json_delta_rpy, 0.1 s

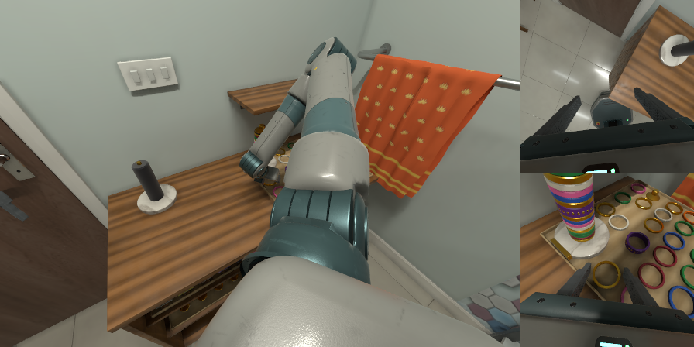R 300 -671 29, 1 -64 -76, -100 -2 0, 77. L 602 -27 305, 0 0 -100, 0 -100 0, 128. Base. Head -66 41. Camera 88 -80 603, 30 -69 -66, -92 -40 0

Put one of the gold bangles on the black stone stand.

{}
